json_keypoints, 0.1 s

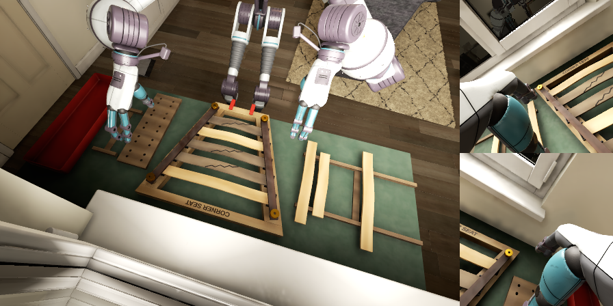R 800 -264 223, 0 0 -100, 98 -20 0, 119, tips 21 -13 152, 33 127 155, 9 130 155. L 687 223 252, 0 0 -100, -100 2 0, 119, tips 22 13 152, 33 -127 154, 9 -129 154. Base. Camera 1154 88 789, -47 -7 -88, -21 98 3
{"right": {"points": [799.4, -264.3, 342.5, 731.5, -250.3, 222.4, 867.8, -277.5, 222.6], "thumb": [21.4, -13.4, 152.0], "index": [33.1, 127.1, 154.5], "middle": [8.9, 129.5, 154.5]}, "left": {"points": [687.4, 223.3, 372.0, 617.8, 225.0, 252.1, 756.7, 221.8, 251.9], "thumb": [21.5, 13.3, 152.0], "index": [33.1, -127.3, 154.5], "middle": [8.9, -129.4, 154.5]}, "base": [0.0, 0.0, 0.000]}

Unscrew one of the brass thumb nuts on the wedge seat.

{"right": {"points": [836.4, -250.8, 323.5, 776.1, -238.3, 203.3, 897.5, -262.5, 203.7], "thumb": [21.4, -3.3, 153.0], "index": [33.1, 116.1, 154.6], "middle": [8.9, 119.5, 154.5]}, "left": {"points": [675.9, 194.3, 363.0, 614.5, 203.3, 243.1, 737.1, 185.3, 242.9], "thumb": [21.5, 3.3, 153.0], "index": [34.1, -116.3, 154.5], "middle": [8.9, -119.4, 154.5]}, "base": [0.1, 0.2, 0.000]}
